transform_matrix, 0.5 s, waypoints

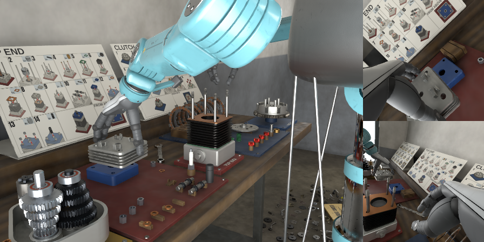R 516 -29 210, -32 39 -86, 52 84 19, 21, tips 15 29 125, 21 65 125, 4 65 125. L 370 401 107, 0 0 -100, -93 -37 0, 96, tips 19 4 125, 21 -115 119, 3 -104 126. Base. Camera -312 704 340, 80 -55 -23, -57 -82 -1
right matrix: -0.793 0.515 -0.324 0.516 0.384 0.837 0.391 -0.029 0.473 0.186 -0.861 0.210; gripper: 0.021; thumb: 0.015 0.029 0.125; index: 0.021 0.065 0.125; middle: 0.004 0.065 0.125
left matrix: 0.372 -0.928 -0.002 0.370 -0.928 -0.372 0.002 0.401 -0.002 0.001 -1.000 0.107; gripper: 0.096; thumb: 0.019 0.004 0.125; index: 0.021 -0.115 0.119; middle: 0.003 -0.104 0.126
base: 0.000 0.000 0.000

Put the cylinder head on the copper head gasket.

right matrix: -0.794 0.515 -0.324 0.515 0.384 0.837 0.391 -0.029 0.472 0.186 -0.862 0.210; thumb: 0.016 0.029 0.124
left matrix: 0.371 -0.929 0.000 0.391 -0.929 -0.371 0.000 0.250 0.000 0.000 -1.000 0.236; gripper: 0.083; thumb: 0.017 -0.017 0.127; index: 0.021 -0.114 0.120; middle: 0.004 -0.078 0.125
